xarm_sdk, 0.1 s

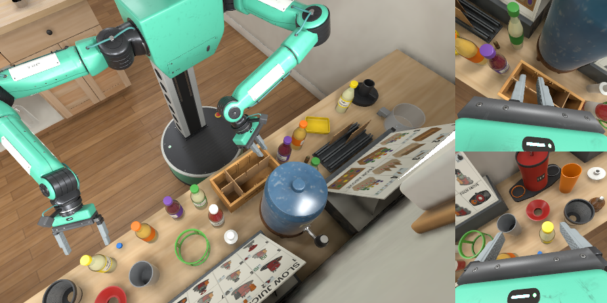R 520 -668 246, 64 -28 -71, -42 -90 -3, 110. L 597 -34 216, 55 22 -81, 38 -93 0, 22. Camera 910 -379 1055, -41 26 -88, 61 79 -5
right.set_servo_cartesian([519.7, -667.9, 245.6, -177.5, -44.4, -26.9])
right.set_gripper_position(850)
left.set_servo_cartesian([596.8, -34.2, 215.9, -179.9, -36.2, 22.1])
left.set_gripper_position(170)

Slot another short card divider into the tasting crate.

right.set_servo_cartesian([519.8, -667.8, 245.8, -177.5, -44.4, -26.9])
left.set_servo_cartesian([612.3, 16.6, 223.7, -179.9, -36.2, 31.4])
